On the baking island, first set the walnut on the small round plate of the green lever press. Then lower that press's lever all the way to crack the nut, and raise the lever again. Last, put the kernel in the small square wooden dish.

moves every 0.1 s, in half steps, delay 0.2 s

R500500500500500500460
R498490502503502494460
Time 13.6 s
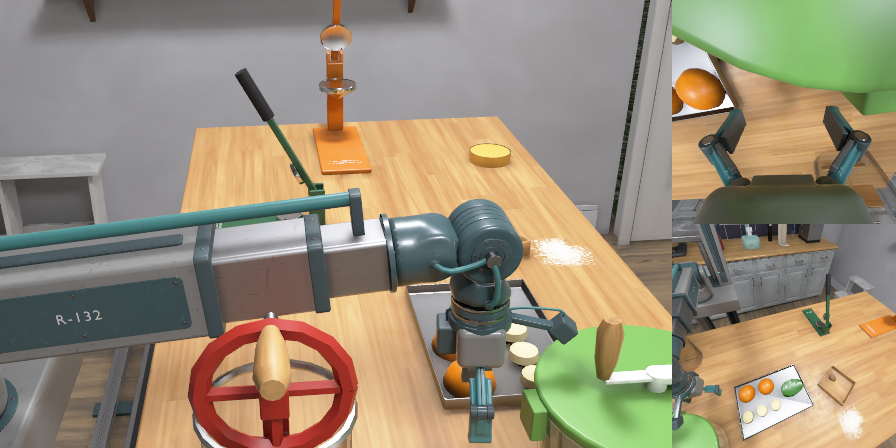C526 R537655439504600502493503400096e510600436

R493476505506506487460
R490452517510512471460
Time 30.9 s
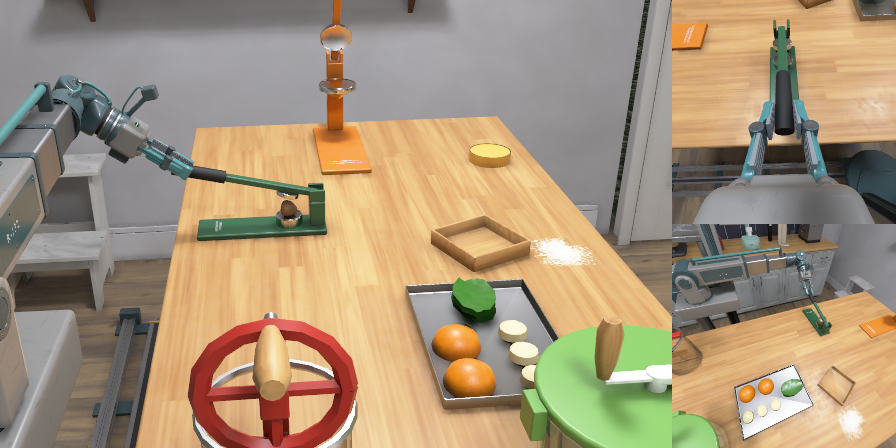C526 R427637595581558506508499400023e382605567

R570392508
R578400509
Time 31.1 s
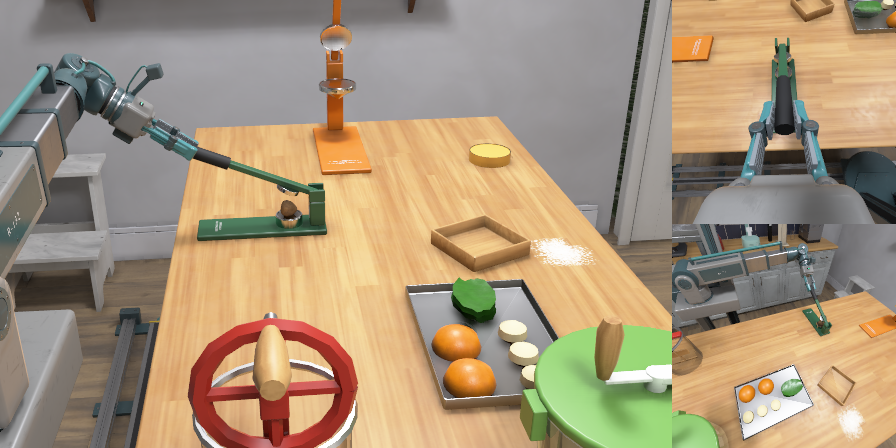C526 R430627596581558506508499400023e384597568

R581410509
R583420510
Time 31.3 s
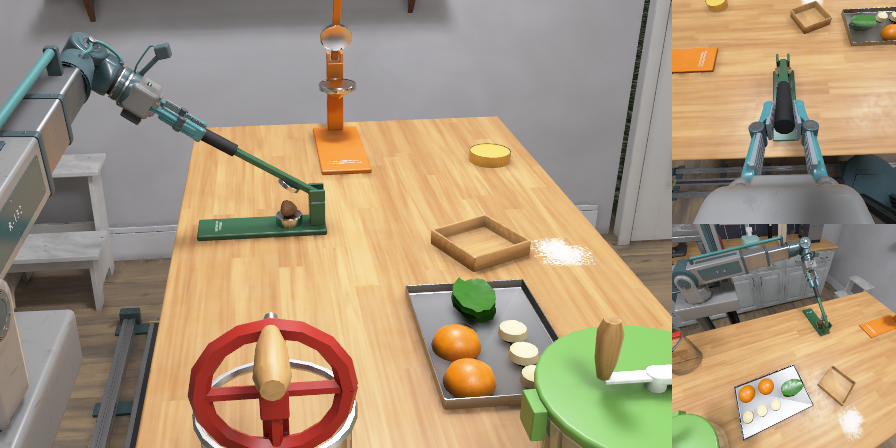C526 R435619596581558506508499400023e389590568

R576436509
R566450507
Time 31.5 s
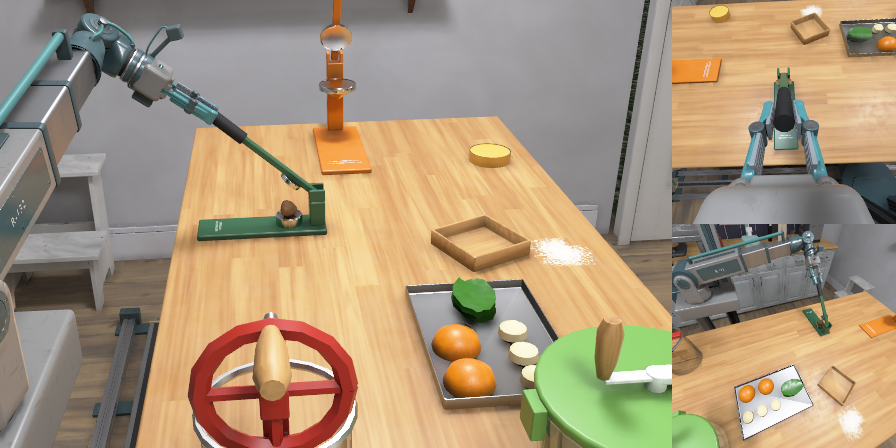C526 R441611597581558506508499400023e394583569

R554464506
R544472504500500498520
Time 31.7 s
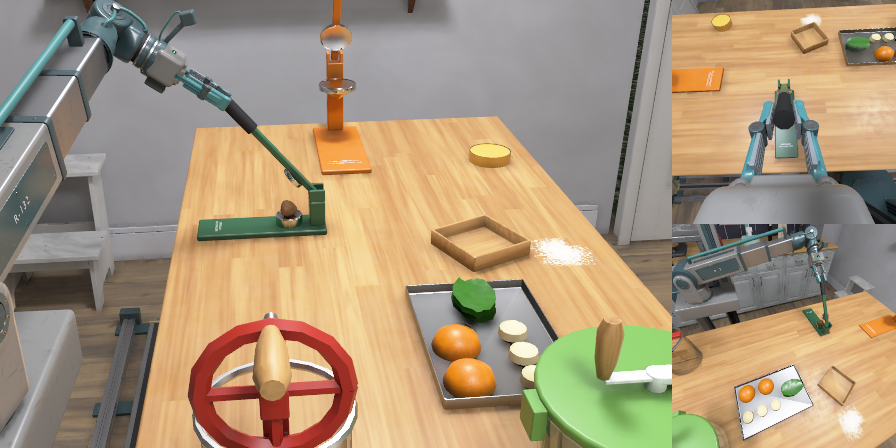C526 R449605597581558506508499400023e401577570

R530482504
hold
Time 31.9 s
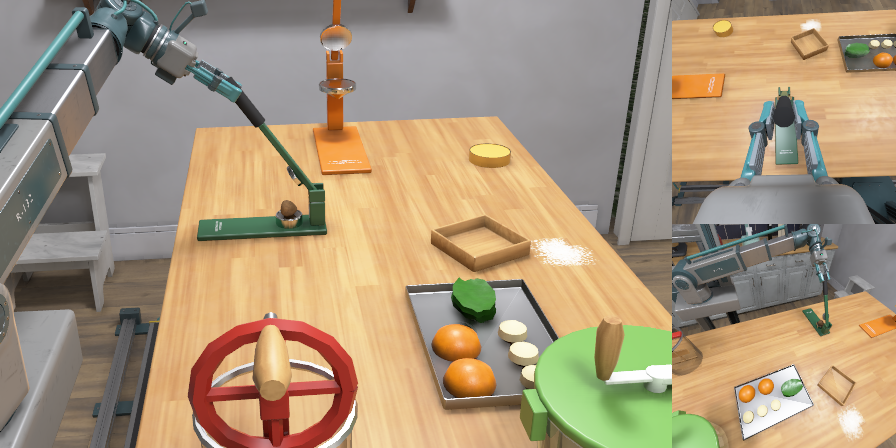C526 R453602598581558506508499400023e404575570

hold
R502498498
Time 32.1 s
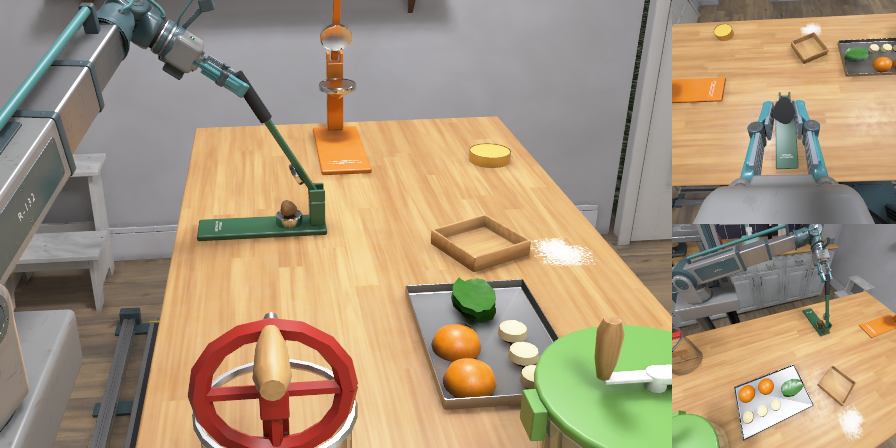C526 R455601598581558506508499400030e405574570

hold
hold
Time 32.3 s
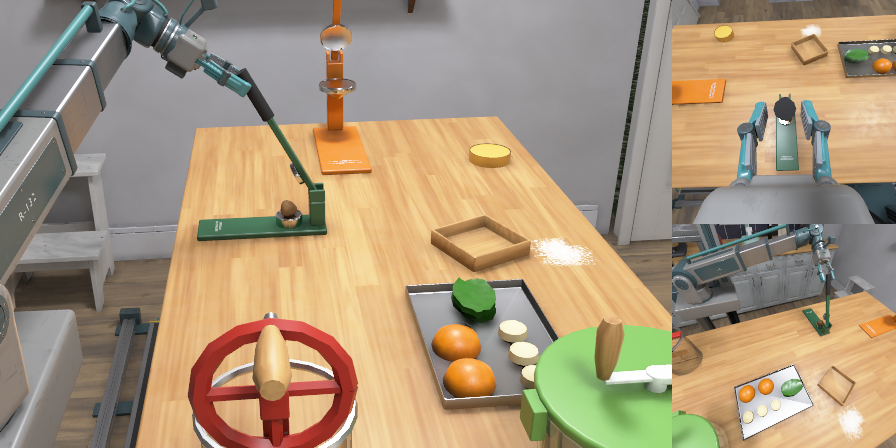C526 R455600598582557506508499400044e406574571

hold
R482498499
R460498496
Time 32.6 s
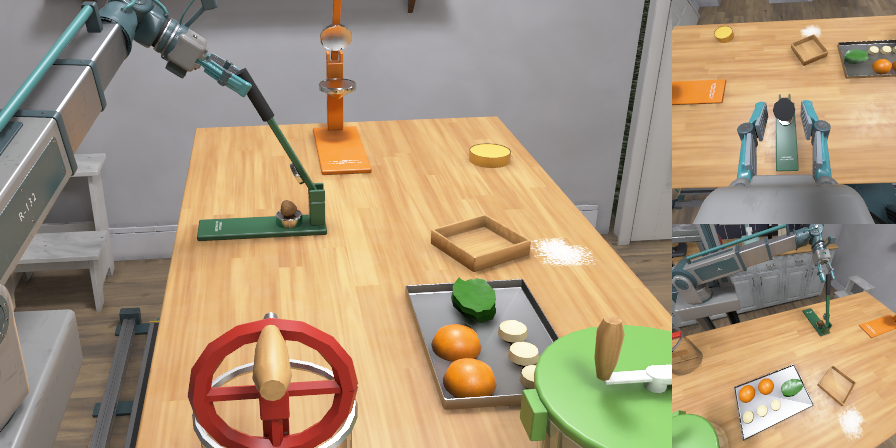C526 R455600598582557506508499400044e406574571

R430508492502498500500
R413528488502492500500
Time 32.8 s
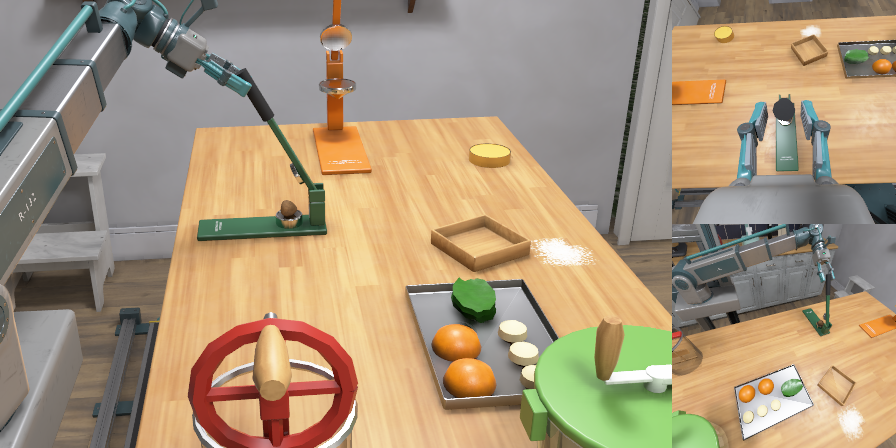C526 R455600598582557506508499400044e405574570

R434566485502480502500
R470602482502466502500
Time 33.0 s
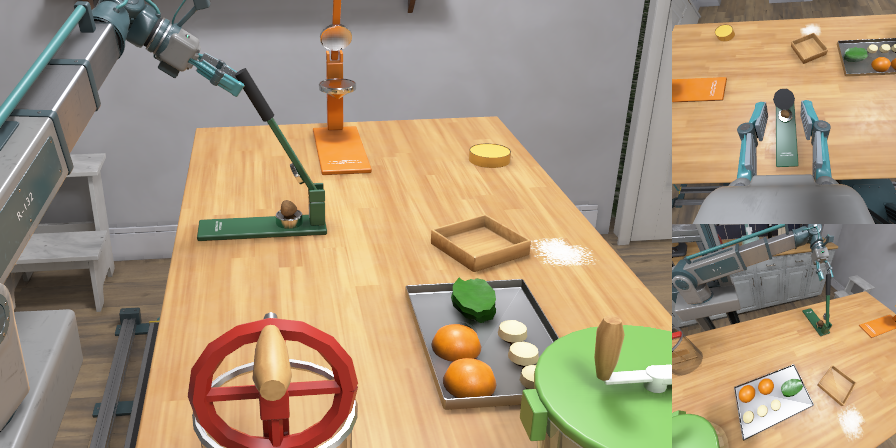C526 R451600598582557507508499400044e402574570

R514624476502458502500
R542632474502454502500
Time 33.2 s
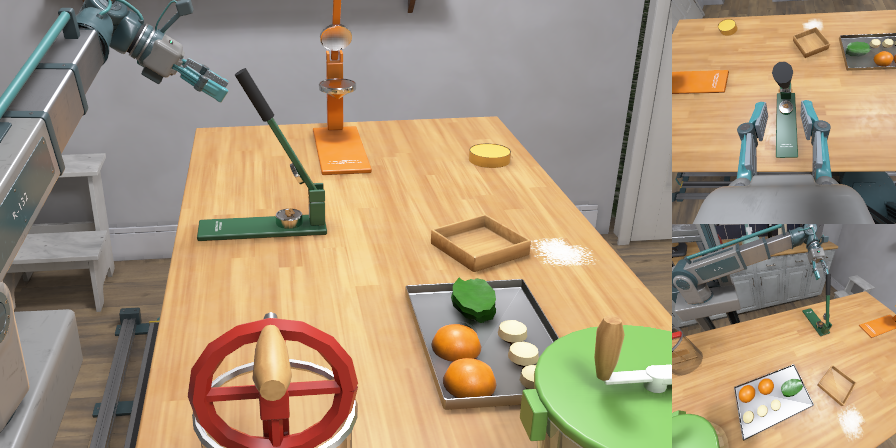C526 R444604597581557510512500401044e396577567

R558630474500454500500
R566630477500456498500
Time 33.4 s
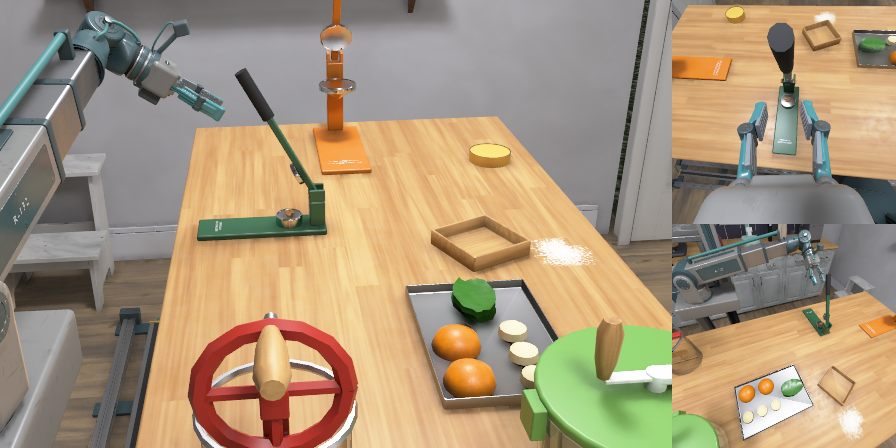C526 R443613595580558519522500403044e396585560

R570630480501454494500
R569628485503454494500
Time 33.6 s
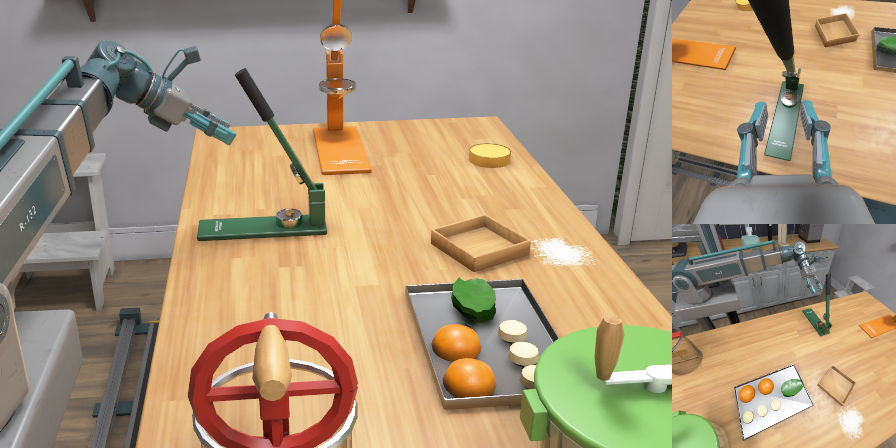C526 R448624593577558529534501406044e401594552

R567618495503458492500
R566604507505468495500
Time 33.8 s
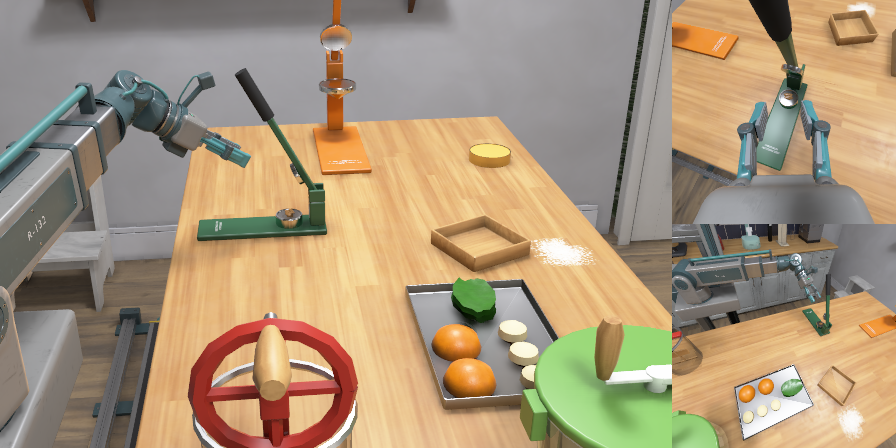C526 R453634591573557537545500411044e407604546

R554582518503478496500
R540560520
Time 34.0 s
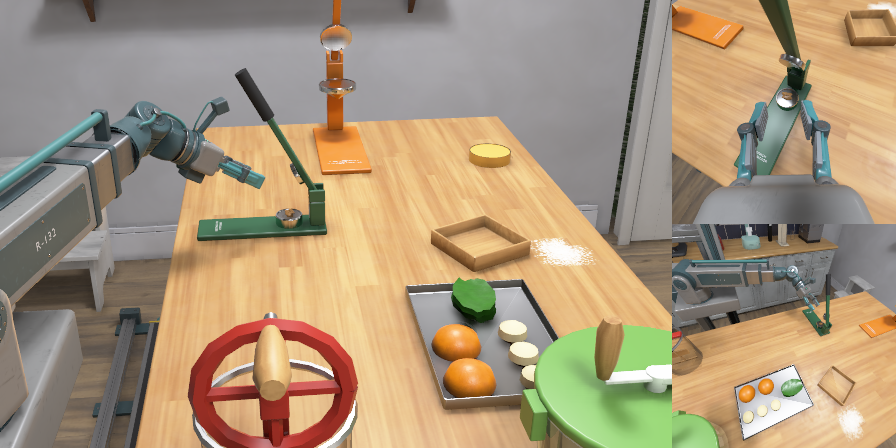C526 R458644591569555547556500417044e413613540

R522534515
R511516508
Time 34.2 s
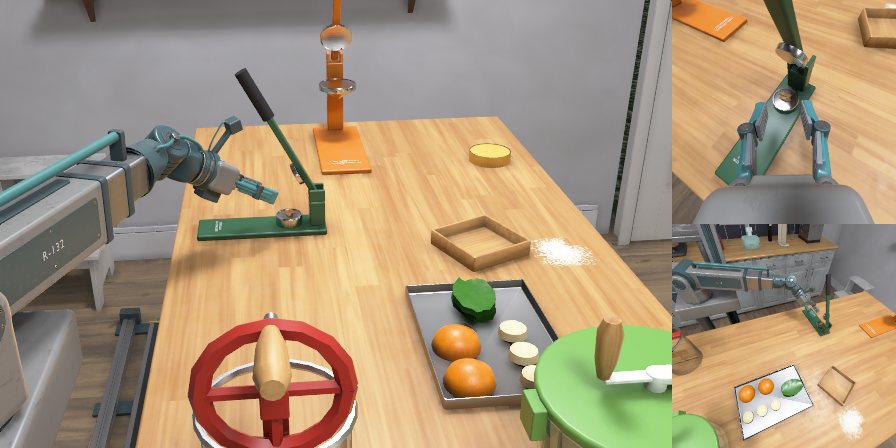C526 R464653592566553553563500422044e420622538

hold
hold
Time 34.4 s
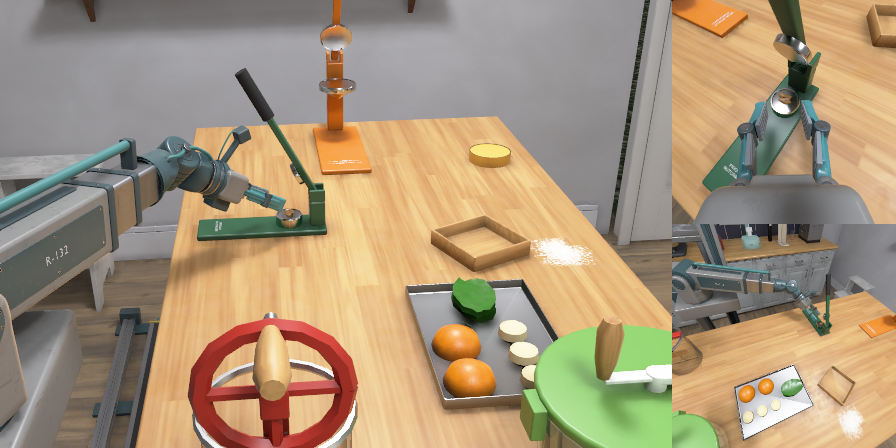C526 R466655593565553554564500423044e421623539

hold
R511506508
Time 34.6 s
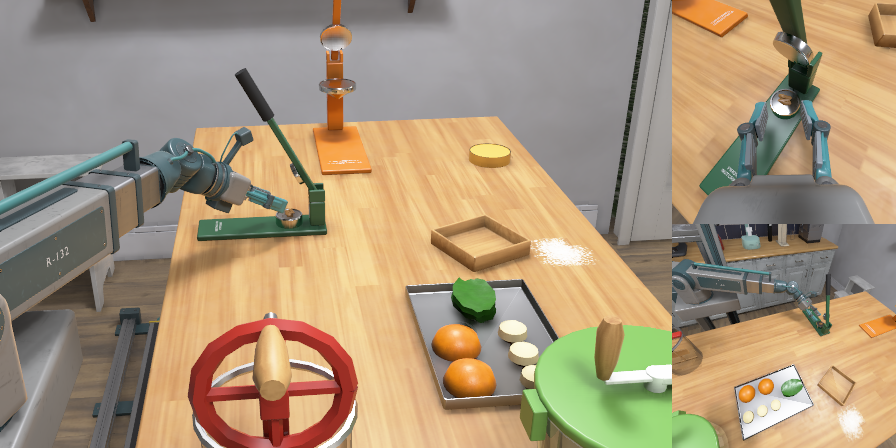C526 R466656594565553554564500423044e422623539

R520512515
R533518525502500500500
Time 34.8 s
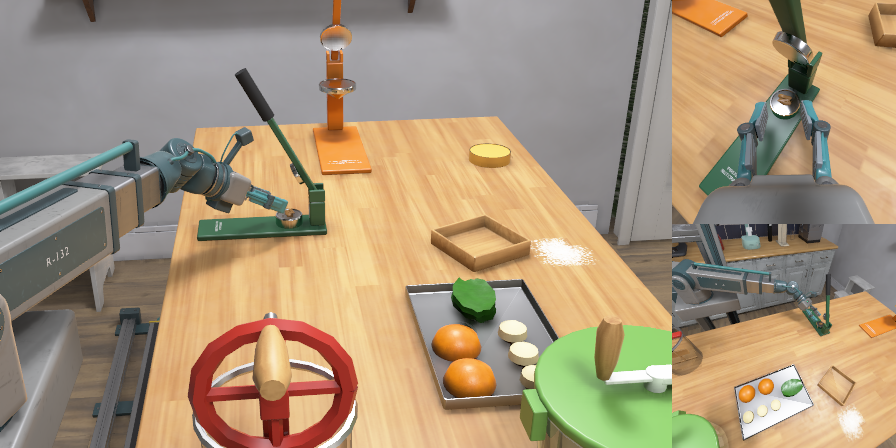C526 R466656593565553554564500423044e422623539

R536520529
R533520527
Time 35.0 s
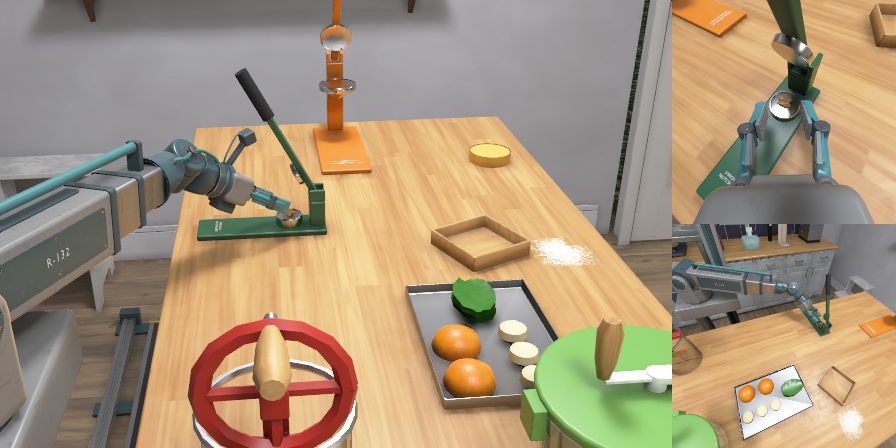C526 R469657595565553554564500423044e424624541

R525520522
R516518512
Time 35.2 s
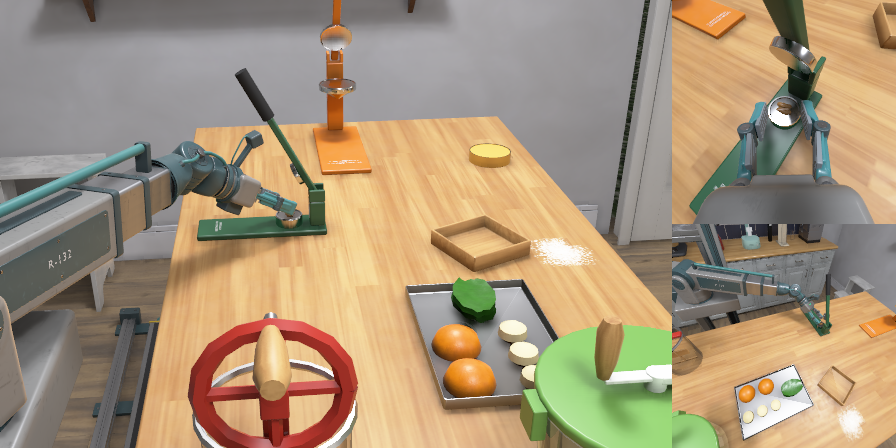C526 R471659597565553554564500423044e425625542

R511518510
R505512505500498500500
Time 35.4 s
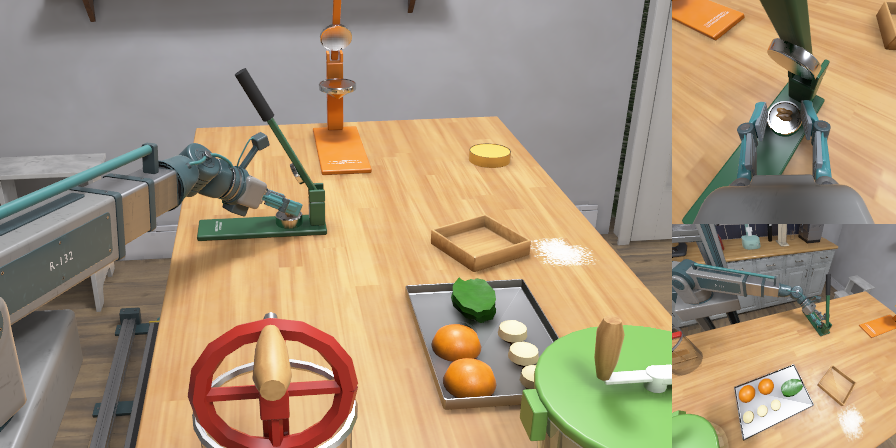C526 R473660599565553554564500423044e427627544

hold
hold
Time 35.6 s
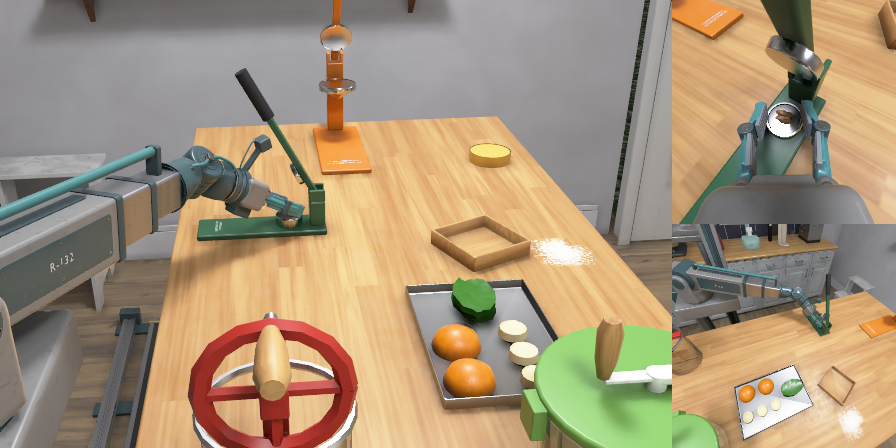C526 R474661599565553554564500423044e428628545

R500502500500500500478
hold
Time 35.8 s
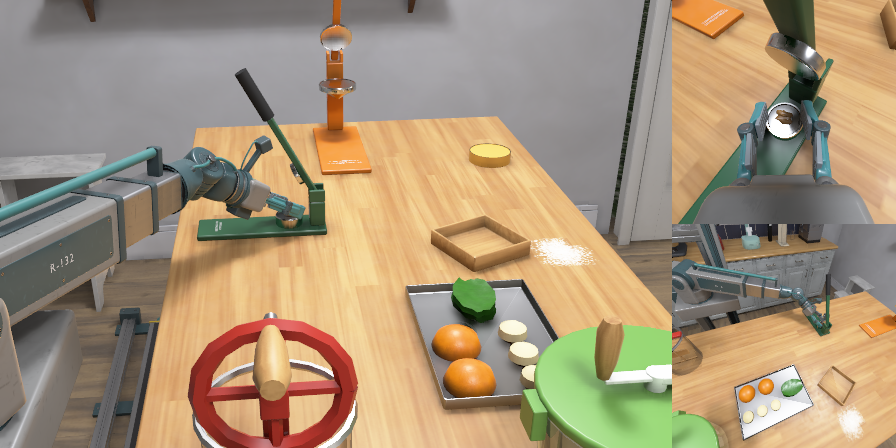C526 R474662600565553555564500423044e429629545

hold
hold
hold
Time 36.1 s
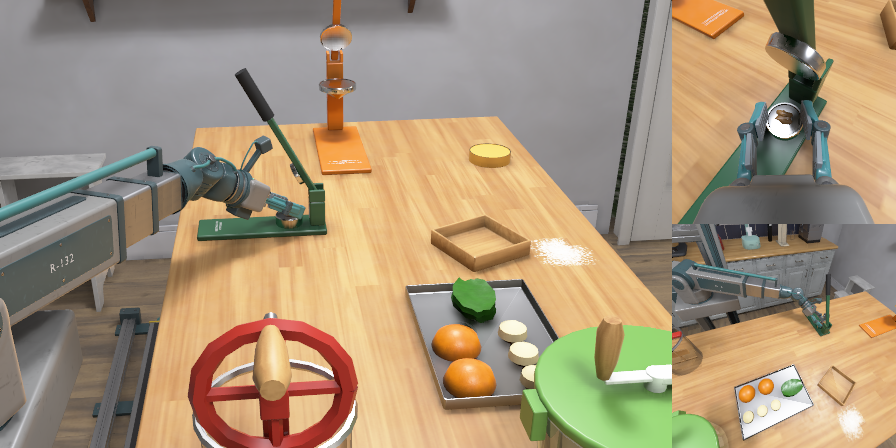C526 R474662599565553555564500423042e429629545

hold
hold
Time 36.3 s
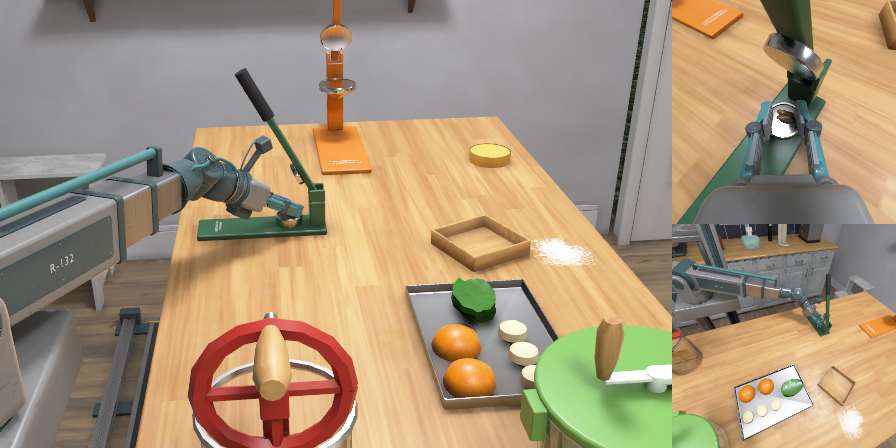C526 R474662599565553555564500423029e429629545

hold
R493490495500500500504
R486476484498500500500
R492464456492504501500
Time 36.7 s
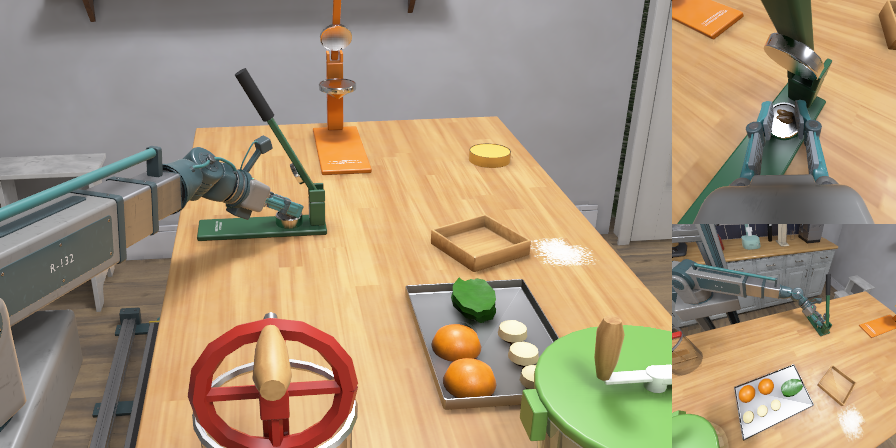C526 R474662599565553555564500423028e429629545

R508460430486506500500
R544468415480512501500
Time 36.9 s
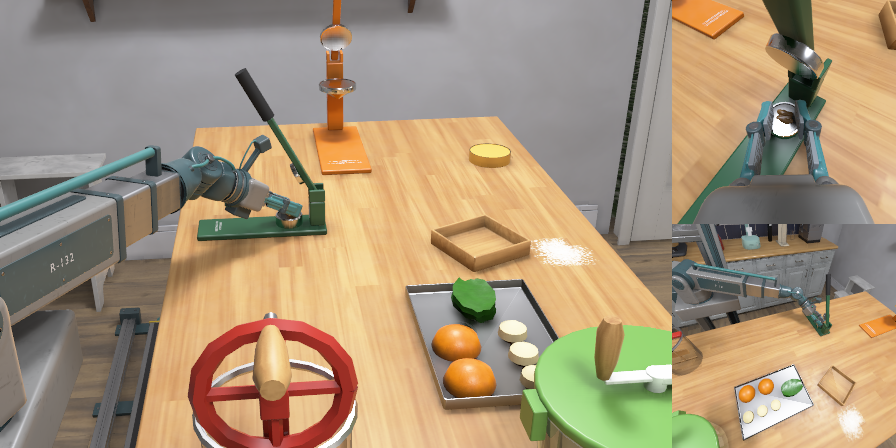C526 R473661599565553554564500423028e428628544

R579480412475514503500
R608488420475518503500
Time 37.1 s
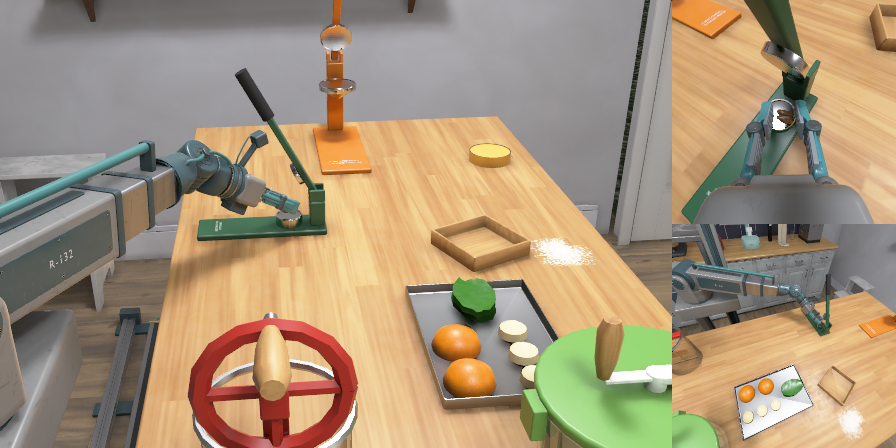C526 R473657594566554552563498422028e427624541

R627492433479520503500
R636490451488524500500
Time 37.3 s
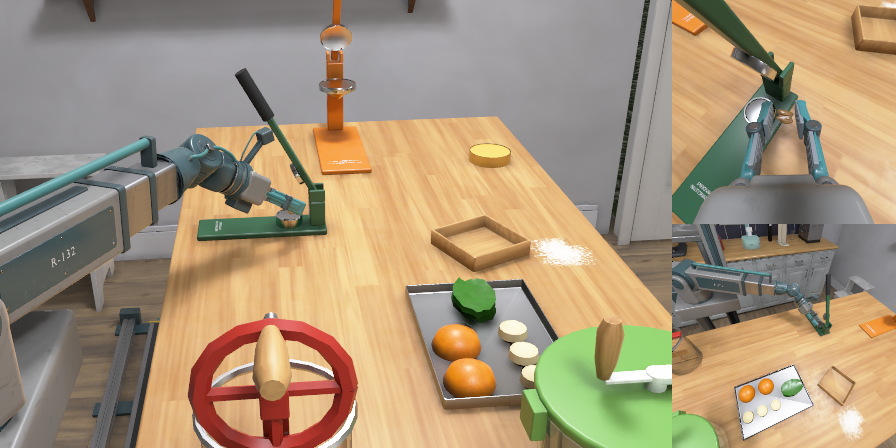C526 R478655587567558546560493421028e430621538

R640486465496528499500
R644484480505530497500
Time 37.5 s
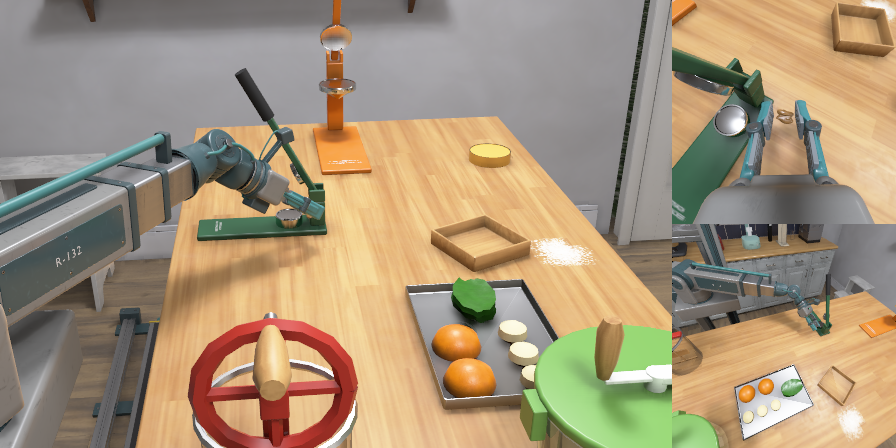C526 R487655581569561539557489418028e438618536

R645482490511532495500
R646482496515532494500
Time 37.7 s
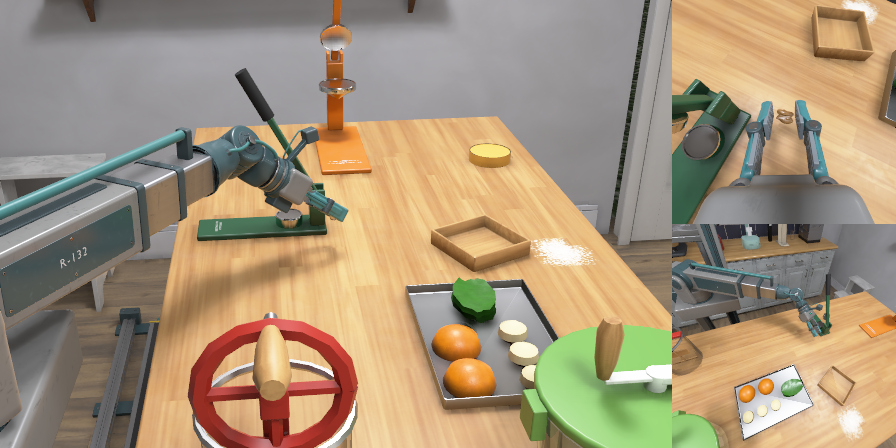C526 R498654578571562533551487415028e446617537

R645482500515532494500
R645482500515532494500
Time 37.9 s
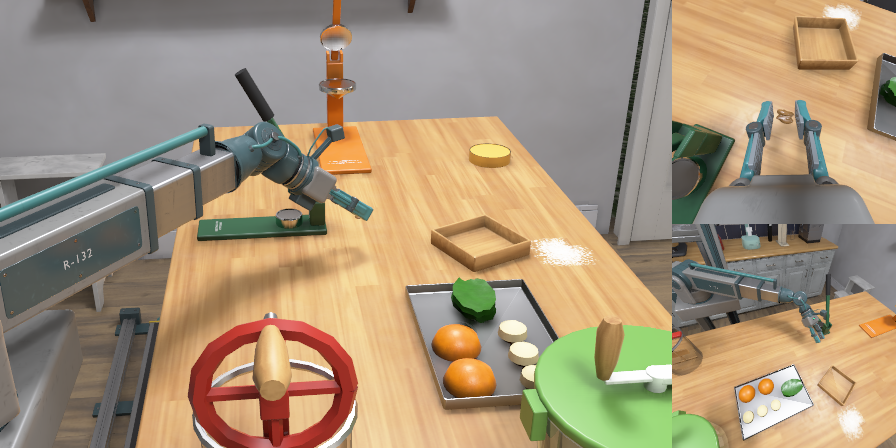C526 R510652577574561528543489411028e455617539

R645486500513534496500
R646492498510534499500
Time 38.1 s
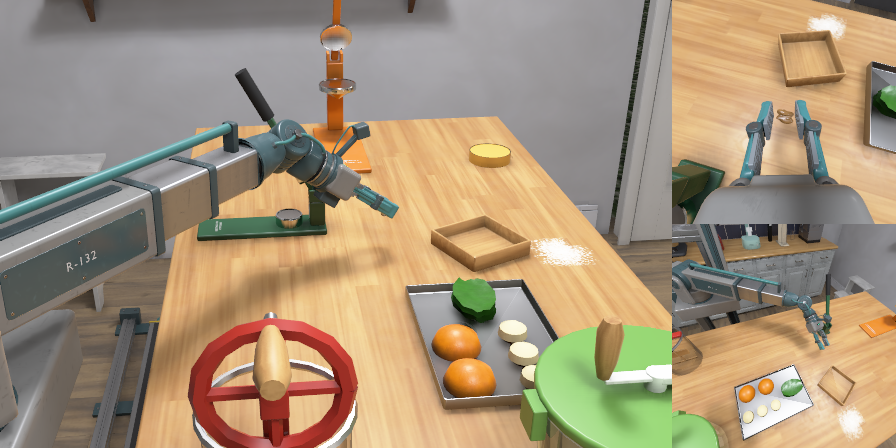C526 R521651577577559524535492407028e463617542

R644502498508532501500
R632518496506528501500
